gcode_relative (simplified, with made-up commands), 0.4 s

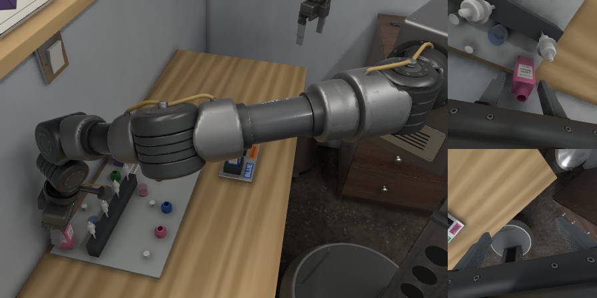R 541 -265 204, 0 0 -100, 0 -100 0, 110. L 541 700 73, 20 17 -97, -66 75 0, 55. Base. Camera -69 847 815, 48 -55 -68, -73 -68 3

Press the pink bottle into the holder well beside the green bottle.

T2 G91 G1 X0.3 Y0.1 Z0.6 A0.0 B0.0 C0.0 S25.6
